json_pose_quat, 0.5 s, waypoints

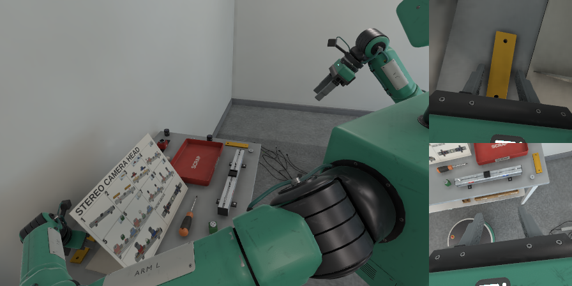R 474 -242 426, 41 39 -83, 70 -71 1, 60. L 608 622 22, 34 -28 -90, -62 -78 1, 52. Base. Camera -52 494 744, 73 -42 -54, -50 -86 -1
{"right": {"position": [0.474, -0.242, 0.426], "rotation": [0.107, -0.884, -0.363, -0.275], "gripper": 0.060}, "left": {"position": [0.608, 0.622, 0.022], "rotation": [0.077, 0.920, -0.322, 0.211], "gripper": 0.052}, "base": [0.000, 0.000, 0.000]}

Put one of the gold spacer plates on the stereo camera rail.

{"right": {"position": [0.474, -0.241, 0.426]}, "left": {"position": [0.610, 0.620, 0.017], "rotation": [0.075, 0.918, -0.326, 0.212], "gripper": 0.012}}
